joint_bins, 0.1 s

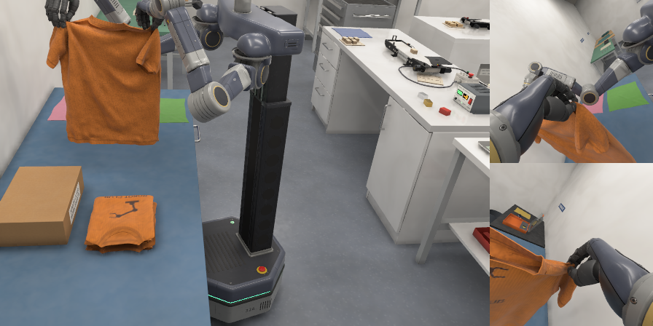R joints -3 86 8 63 42 -97 -29, 623 -44 1335, 28 40 -87, 50 72 49, 0, tips 12 46 120, 20 57 126, 5 59 125, -13 52 122, -28 54 109. L joints 42 93 -37 100 124 -76 -12, 358 31 1338, 4 -49 -87, -7 87 -49, 0, tips 15 -47 121, 23 -57 126, 3 -54 124, -12 -50 122, -27 -52 109. Torso joints 614. Base. Camera 691 1473 1727, -38 -77 -52, -91 40 7

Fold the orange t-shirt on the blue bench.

128 128 128 128 128 128 128 0 128 129 128 128 128 128 128 127 128 128 128 128 128 128 128 128 127 128 128 128 128 128 0 128 128 128 128 128 128 128 128 128 128 128 128 128 128 128 128 128 128 128
